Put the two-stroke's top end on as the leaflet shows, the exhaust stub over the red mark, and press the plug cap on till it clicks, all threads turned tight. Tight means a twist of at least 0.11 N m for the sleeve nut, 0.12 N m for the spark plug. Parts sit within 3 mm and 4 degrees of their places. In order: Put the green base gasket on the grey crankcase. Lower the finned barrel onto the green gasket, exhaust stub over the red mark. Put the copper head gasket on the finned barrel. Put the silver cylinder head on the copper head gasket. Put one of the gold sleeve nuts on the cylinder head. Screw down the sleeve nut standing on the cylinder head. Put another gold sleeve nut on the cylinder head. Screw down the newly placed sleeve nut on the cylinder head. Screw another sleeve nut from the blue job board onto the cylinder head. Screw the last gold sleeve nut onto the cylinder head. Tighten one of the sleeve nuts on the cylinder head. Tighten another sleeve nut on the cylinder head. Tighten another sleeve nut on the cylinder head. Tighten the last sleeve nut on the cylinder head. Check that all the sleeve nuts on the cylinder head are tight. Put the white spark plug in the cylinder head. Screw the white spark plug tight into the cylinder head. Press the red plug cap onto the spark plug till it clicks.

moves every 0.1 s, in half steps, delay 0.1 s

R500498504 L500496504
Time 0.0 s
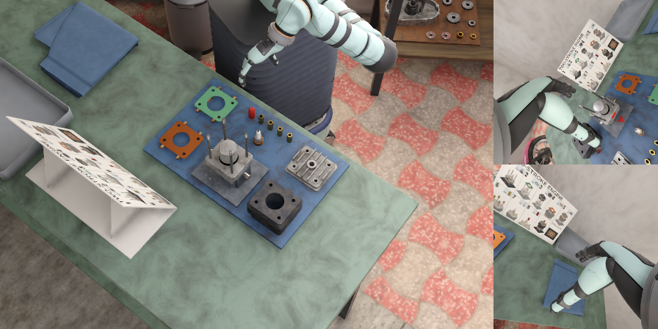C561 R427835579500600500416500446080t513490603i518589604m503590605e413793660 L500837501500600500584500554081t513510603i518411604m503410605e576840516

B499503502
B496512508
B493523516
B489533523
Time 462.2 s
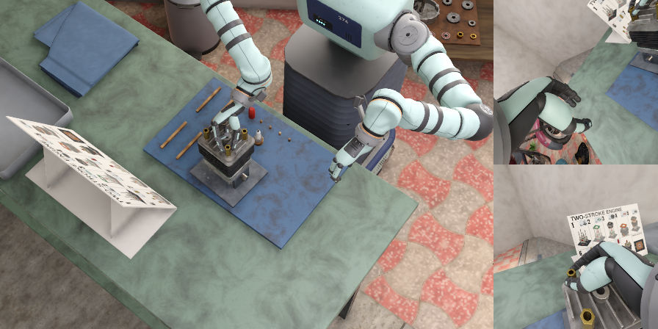C561 R480873468512565425401500484004t510528604i513552607m506538553e468822569 L551862445500600500574500567034t513484604i517437605m504437605e632852474

Rt501494500i500506499m500500502
Rt502491500i500508498m500498503
Rt501495500i499505499m500499506
hold
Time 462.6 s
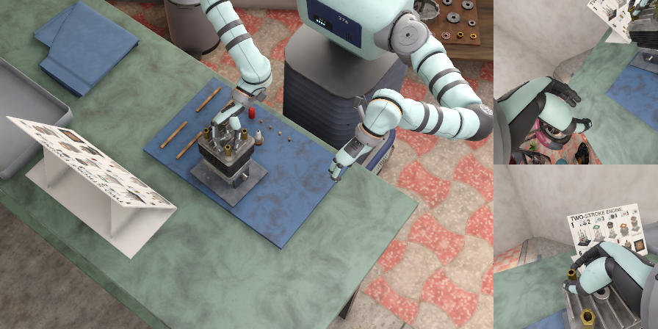C561 R480873468512565425401500484013t512521604i513558605m506537555e468822569 L550862445500600500574500567034t513484604i517437605m504437605e632852474

Ri500499500m500500505
Rm500500504
Rt501501501m500500502
Rm499500502
hold
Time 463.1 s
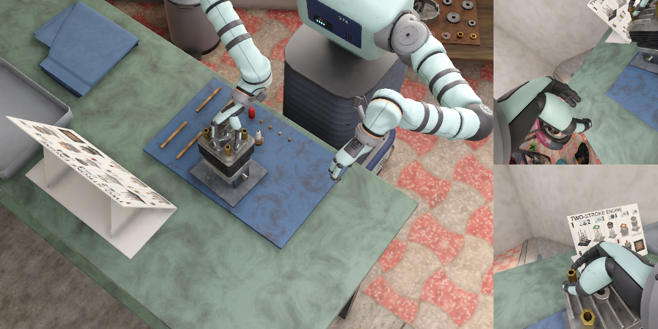C561 R480873468512565425401500484013t513521605i513558605m505536562e468822569 L550862445500600500574500567034t513484604i517437605m504437605e632852474

Rm500500501
hold
hold
R498498504
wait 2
R500494502
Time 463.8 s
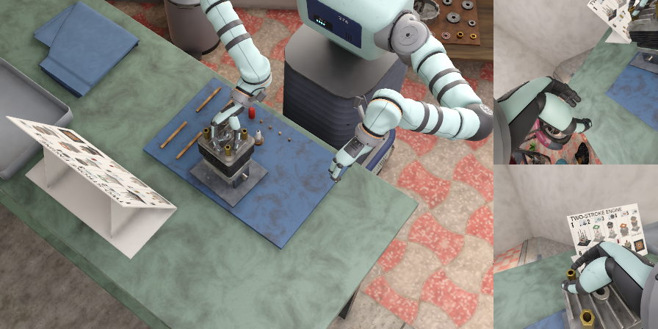C561 R480873468512564425401500484013t513521605i513558605m506536562e468822569 L550862445500600500574500567034t513484604i517437605m504437605e632852474

R500484502
R500470506
R498460520498492500500
R494460534498484500500
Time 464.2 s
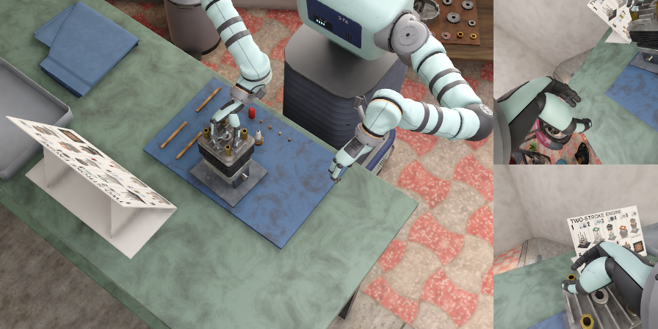C561 R480869469512564425401500483013t513521605i513558605m506536562e468821570 L550862445500600500574500567034t513484604i517437605m504437605e632852474

R488474552500478500500
R488490566500470500500
R488496568500466498500
R486498568500466498500
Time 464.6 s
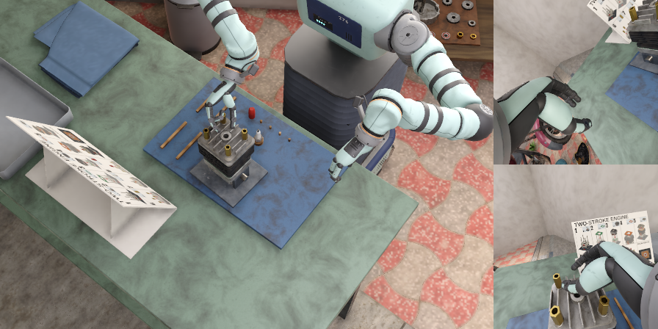C561 R478865481527564428406499465013t513521605i513558605m506536562e459819583 L550862446500600500574500567034t513484604i517437605m504437605e632852474

R488504560502468500500
R492510550502470500500
R494520530500476498500
R496530512500482498500
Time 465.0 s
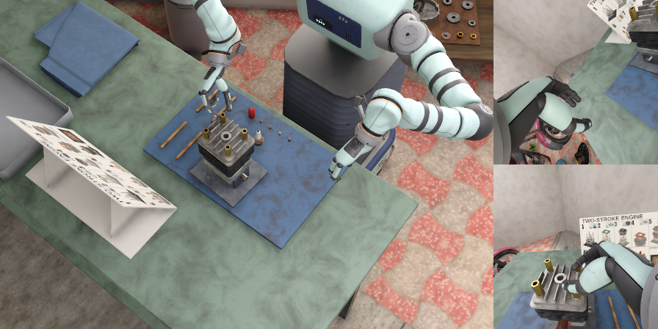C561 R477866492543564436417500444013t513521605i513558605m506536562e450823599 L550862446500600500574500567034t513484604i517437605m504437605e632852474

R498528502500490500500
R500520502
R502510502
hold
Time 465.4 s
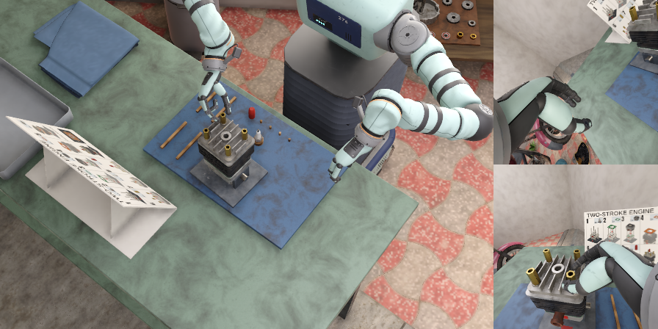C561 R476873493547564439421500439013t513521605i513558605m506536562e447828601 L550862445500600500574500567034t513484604i517437605m504437605e632852474

R502498504
hold
Rt500504499i500498500
Rt500506499i500496500
Rt500505500
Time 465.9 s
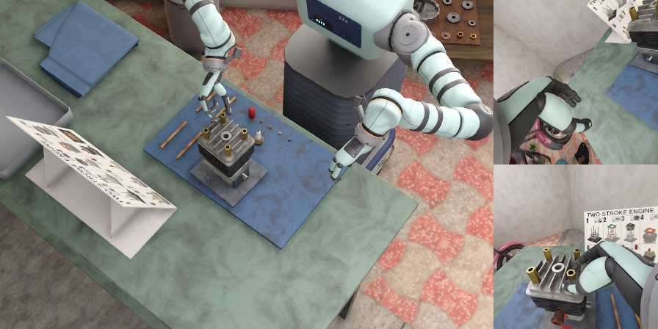C561 R476873493547564439421500439012t513522605i513557605m506536562e447828601 L550862445500600500574500567034t513484604i517437605m504437605e632852474

Rt500503500i500496500
Rt500503500i500496500
Rt500504500i500496500
Rt500504500i500496500
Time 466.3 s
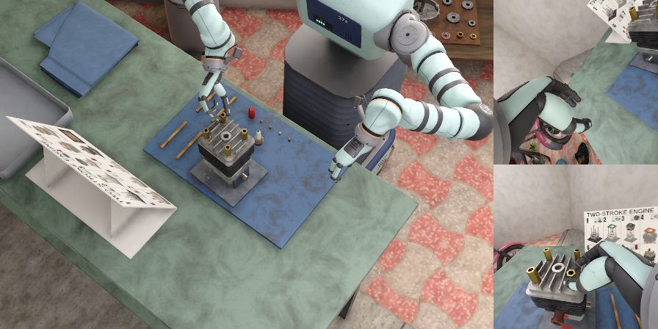C561 R476873493547564439421500439005t513527604i513553605m506536562e447828601 L550862445500600500574500567034t513484604i517437605m504437605e632852474

Rt500504499i500495499
Rt502516494i503484494m500500498
Rt503527487i505474487m500500497
Rt504529484i506472484
Rt504530485i506471484m500500497
Rm500500497
hold
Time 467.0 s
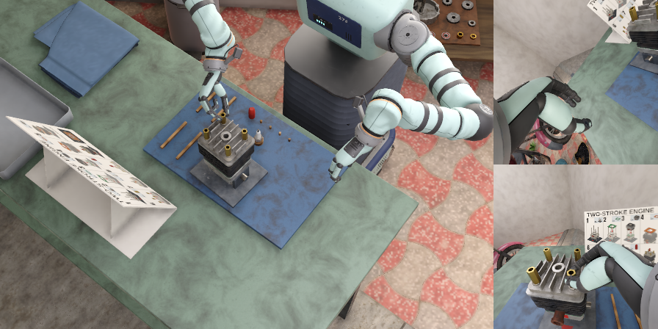C561 R476873493547564439421500439001t513529604i513549605m506536557e447828601 L550862445500600500574500567034t513484604i517437605m504437605e632852474

Rm500500497
hold
R500496504500508500500
R502496504500522500500m500500498
R502498504500530500500
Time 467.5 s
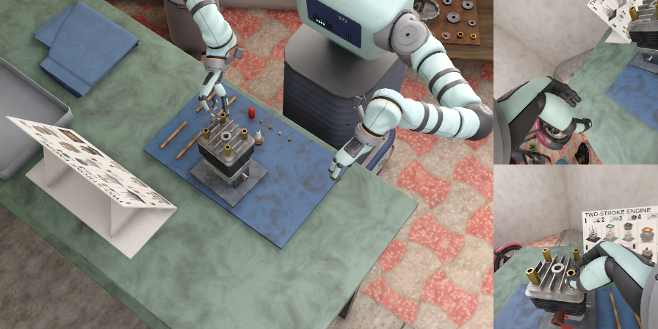C561 R477873493542564436416500446001t512529604i513549605m506537555e447827599 L550862445500600500574500567034t513484604i517437605m504437605e632852474

R502496504500532500500
R502496504500532500500m500501499e520480468
R502498504500532500500
R502498504500532502500
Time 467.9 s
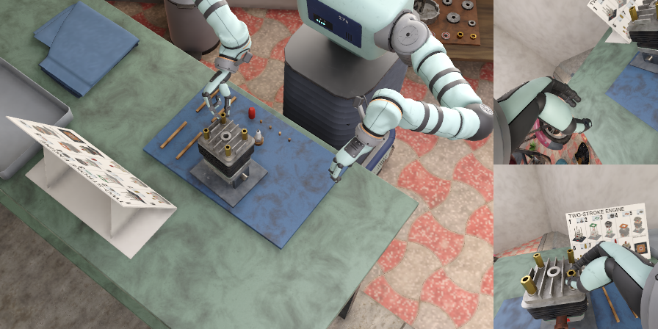C561 R477872493528564428407500464001t510530604i513550605m506537554e450824595 L551862445500600500574500567034t513484604i517437605m504437605e632852474

R502498504500532502500
R500498504500524500500
hold
Rt509529485m500500499
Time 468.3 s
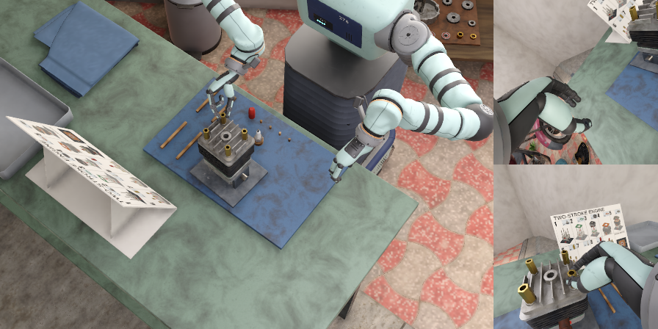C561 R477872493513564424401500483001t510530604i513550605m506537553e455821588 L551862445500600500574500567034t513484604i517437605m504437605e632852474

hold
hold
hold
hold
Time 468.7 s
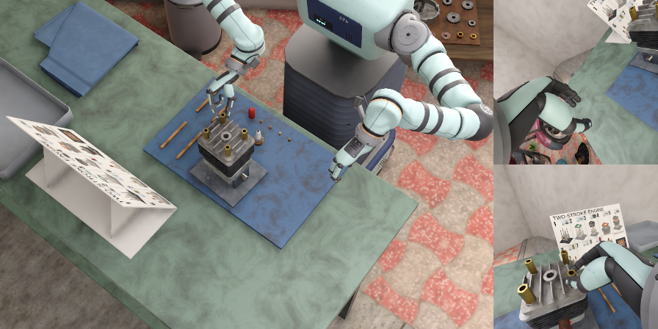C561 R477873493513564424401500483001t511530604i513550605m506538552e455821588 L551862445500600500574500567034t513484604i517437605m504437605e632852474

hold
hold
Rt506523490i504477489
Rt502508498i501492498
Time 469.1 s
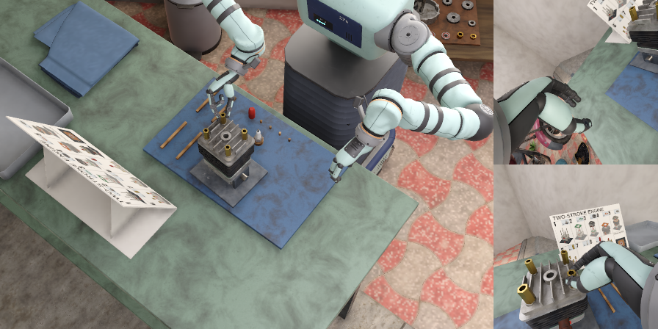C561 R477873493513564424401500483002t511530604i514551606m506537552e455821588 L551862445500600500574500567034t513484604i517437605m504437605e632852474

Rt500499500i499500500
R500496502t500499500i499501500
R500498502t500499499i500502499
Rt500499499i500502499
Rt501494500i500505500m500500502
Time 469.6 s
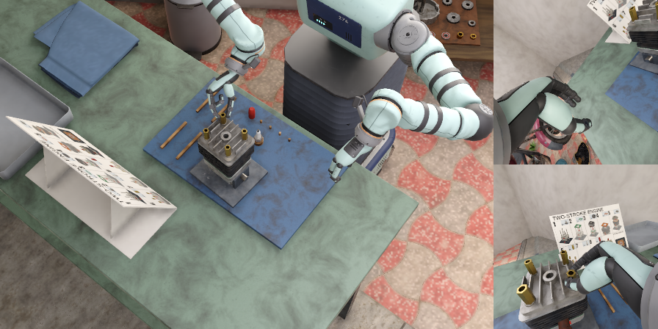C561 R477873493513564424401500483005t511527604i513553605m506537552e456820588 L550862445500600500574500567034t513484604i517437605m504437605e632852474

Rt501493500i499506500
Rt502494501i500503500m500498506
Rt501498501i500501500m500498506
Rm499499506
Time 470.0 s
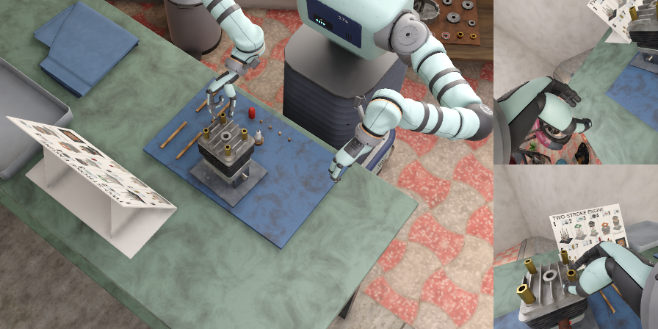C561 R477873493513564424401500483013t512520604i513558605m506536558e456820587 L550862445500600500574500567034t513484604i517437605m504437605e632852474

Rm499501504
Rm500500502
Rm500501501
Rm500501501
Rt501502500i500498500
R498496504504498502500t501505499i501496499
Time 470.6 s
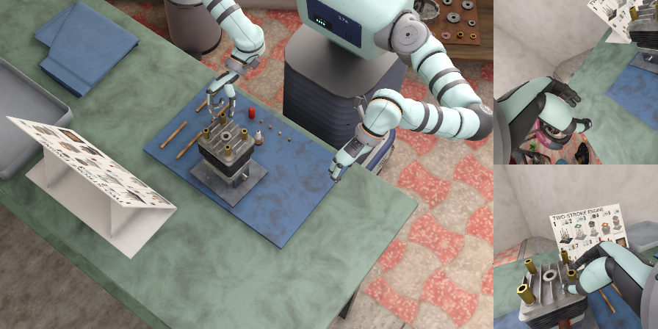C561 R477873493513564424401500483013t512521605i513557605m505537562e456820587 L550862445500600500574500567034t513484604i517437605m504437605e632852474

R498496502510496504500t500502500i500498500
R500496502516496506500t500505499i500496499
R500496502522494508500t501509498i501492498m500500498
R500494500528490508500t500499500i500501500m500500501
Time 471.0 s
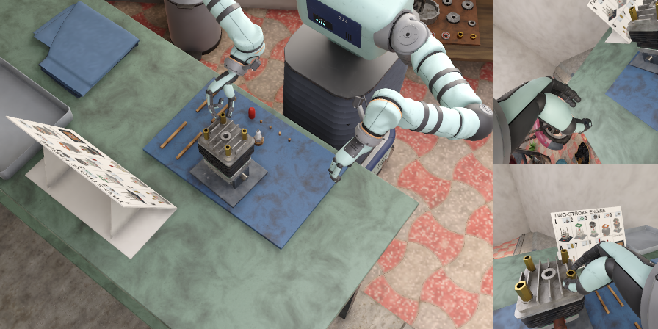C561 R477873493512573433402498480005t513527604i513552604m505537562e457818587 L550862445500600500574500567034t513484604i517437605m504437605e632852474

R500494500530490508500t500496501m500500501
R498494500530490510500t500495501
R500496498530488510500i499502501
R500496498530490510500t500499500
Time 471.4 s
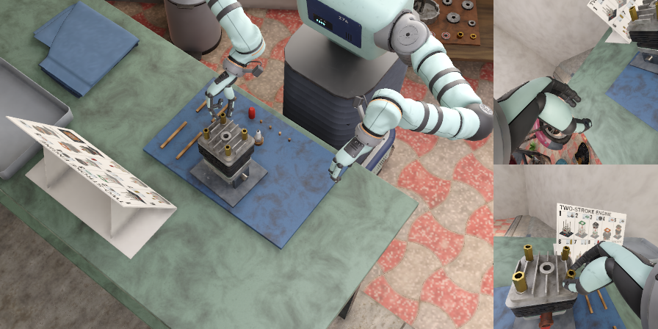C561 R476873493512586451404497472010t513523605i513555605m505537562e460815585 L550862445500600500574500567034t513484604i517437605m504437605e632852474

R500496500530490510500
R500494500530490510500
R500496500530490510500i500499500
R502496500530488510500
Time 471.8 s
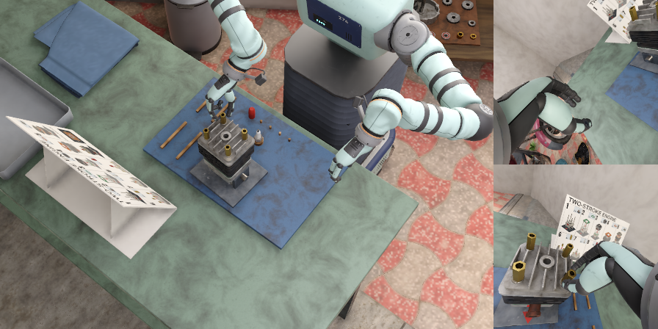C561 R476873493508596473407497464011t513523605i513556606m505537562e466813581 L550862445500600500574500567034t513484604i517437605m504437605e632852474

R500496500530490510500
R500496500524492510500
R500498500518492508500
R500498502514496504500
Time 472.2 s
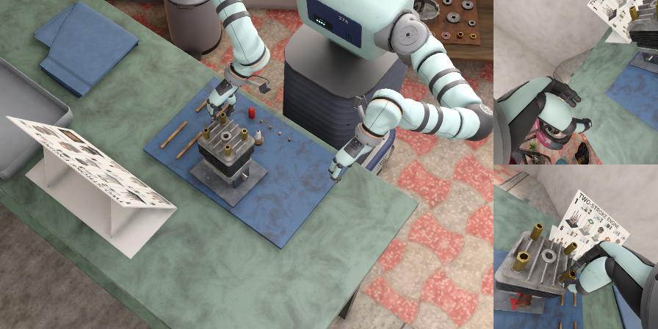C561 R476873493501600495410499456011t513523605i513556606m505537562e473811575 L551862445500600500574500567034t513484604i517437605m504437605e632852474

R500498502508498502500
R500496502504498502500
hold
hold
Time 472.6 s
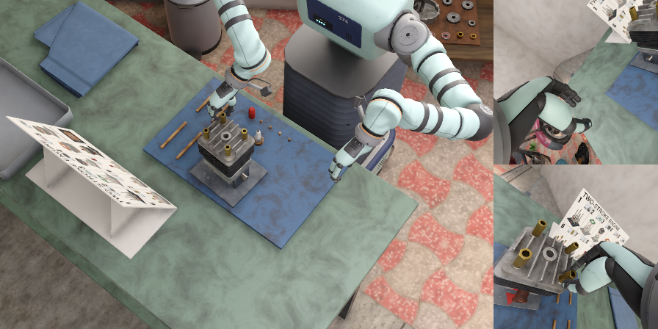C561 R476873493500600500411500455011t513523605i513556606m505537562e474811573 L550862445500600500574500567034t513484604i517437605m504437605e632852474

Rt500503500i500496500
Rt500505500i501494500
R498498504t500505500i501493500
Rt500505500i501493500
Rt500502499i500497499
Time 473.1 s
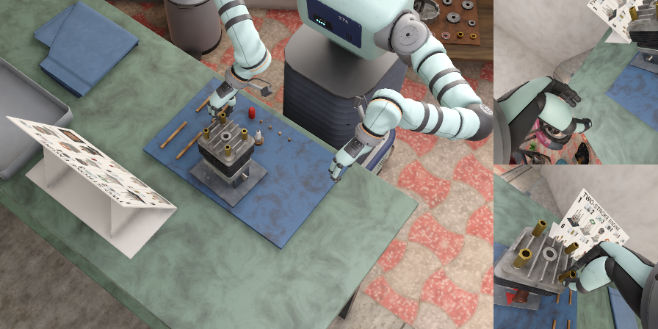C561 R476873493500600500411500455005t513526605i513551606m505537563e474811573 L550862445500600500574500567034t513484604i517437605m504437605e632852474

Rt500508498i501492497m500500499
Rt501514495i502487494m500500497
Rt501517494i503484493
Rm500500497
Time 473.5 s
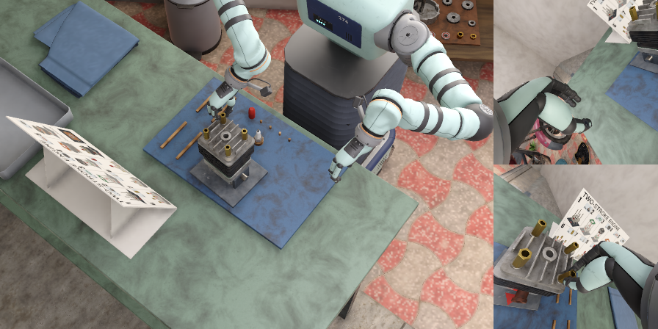C561 R476873493500600500411500455002t513528604i514549605m505537560e474811574 L550862445500600500574500567034t513484604i517437605m504437605e632852474

Rt501517494i502484494m500500497
hold
Rm500500497
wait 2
Rm500500498
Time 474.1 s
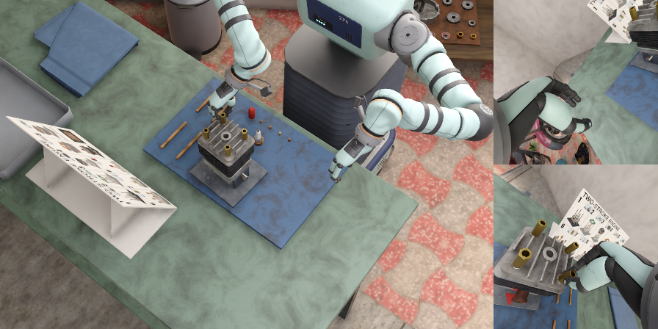C561 R476873493500600500411500455003t513528604i513549606m505537556e474811574 L550862445500600500574500567034t513484604i517437605m504437605e632852474

hold
hold
Rm500501498
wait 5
Rt501509497i502491497m500500501
Rt500496500i500504500m500500502
Rt499495500i501505500
Rt495497500i504503500m500500502
